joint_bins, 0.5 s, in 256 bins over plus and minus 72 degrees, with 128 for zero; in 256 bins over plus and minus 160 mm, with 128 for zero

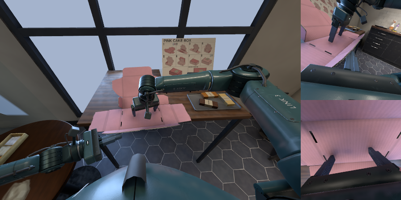R joints 90 21 -98 101 -106 76 -110, 471 -17 858, 26 7 -96, -23 97 1, 104. L joints 42 75 -85 130 28 15 -158, 334 101 872, 37 -92 -15, -93 -38 1, 0. Torso joints 328. Base. Head -6 42. Camera 110 -9 1263, 74 -8 -67, -11 -99 0

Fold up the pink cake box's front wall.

128 128 128 128 128 128 128 240 154 122 118 118 112 129 159 1 128 128 128 128 128 128
